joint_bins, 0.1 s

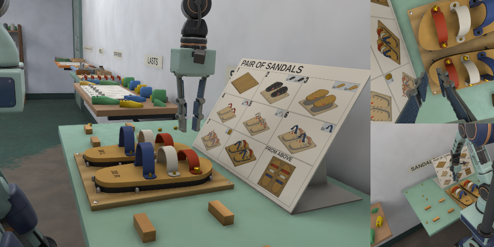R joints 2 34 -11 113 10 34 71, 470 -90 98, 0 -1 -100, -100 1 0, 25. Torso joints 398. Base. Camera 122 -788 283, 42 88 -23, 91 -42 5

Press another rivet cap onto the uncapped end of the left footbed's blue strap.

118 132 128 124 129 128 138 46 128 128 128 128
